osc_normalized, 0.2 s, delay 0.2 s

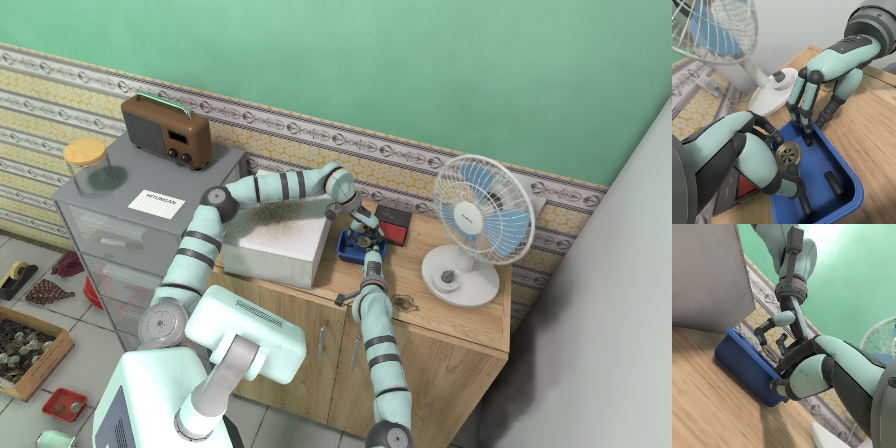R 700 265 43, 42 59 -70, 41 56 72, 6, tips 13 31 104, 18 49 105, 4 50 105. L 713 317 52, -7 -10 -99, -83 56 0, 21, tips 14 -16 91, 14 -61 92, 5 -37 55. Camera 181 -351 953, 39 60 -70, 88 -47 8

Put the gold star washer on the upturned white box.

[0.000, 0.000, 0.000, 0.000, 0.000, 0.000, 0.93, 0.000, 0.000, 0.000, 0.000, 0.000, 0.000, 0.000, 0.000, 0.000, 0.001, 0.000, 0.007, 0.000, 0.000, 0.000, 0.85, 0.000, 0.000, 0.000, 0.000, 0.000, 0.000, 0.000, 0.000, 0.000]
